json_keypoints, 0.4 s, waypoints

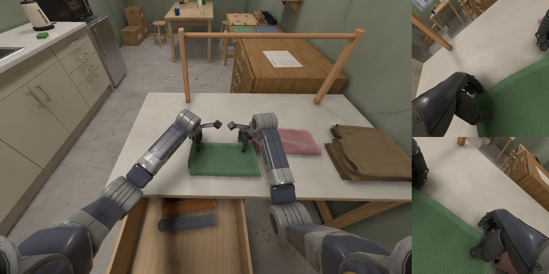R 595 -170 821, -14 5 -99, 99 -1 -14, 55, tips 15 12 124, 21 81 125, 4 82 125, -12 83 121, -28 84 109. L 600 33 821, -15 -5 -99, -99 0 15, 55, tips 15 -12 124, 21 -82 125, 4 -82 125, -12 -82 122, -27 -84 109. Base. Head 0 48. Camera 113 0 1415, 67 0 -75, 0 -100 0
{"right": {"points": [612.2, -176.8, 939.4, 558.4, -170.3, 826.0, 632.6, -170.7, 815.5], "thumb": [14.6, 11.7, 124.2], "index": [20.8, 81.3, 125.1], "middle": [3.9, 82.0, 125.1], "ring": [-12.4, 82.5, 121.4], "little": [-27.6, 84.3, 109.1]}, "left": {"points": [617.9, 39.7, 939.2, 563.1, 33.0, 826.2, 637.3, 33.2, 815.1], "thumb": [15.3, -11.8, 124.3], "index": [20.6, -81.8, 125.5], "middle": [3.9, -81.8, 125.2], "ring": [-12.4, -82.3, 121.6], "little": [-27.3, -84.1, 109.4]}, "base": [0.0, 0.0, 0.000], "head": [0.000, 0.838]}

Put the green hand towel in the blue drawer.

{"right": {"points": [612.1, -176.4, 935.7, 557.4, -169.8, 822.7, 631.5, -170.3, 811.6], "thumb": [14.7, 11.4, 124.3], "index": [20.8, 81.4, 125.1], "middle": [3.9, 82.2, 125.1], "ring": [-12.4, 82.8, 121.4]}, "left": {"points": [617.5, 39.4, 934.8, 562.7, 32.7, 821.8, 636.8, 32.9, 810.7], "thumb": [15.4, -11.5, 124.4], "index": [20.6, -82.0, 125.5], "middle": [3.9, -81.9, 125.3], "ring": [-12.5, -82.2, 121.6]}, "base": [0.0, 0.1, 0.000], "head": [0.001, 0.838]}
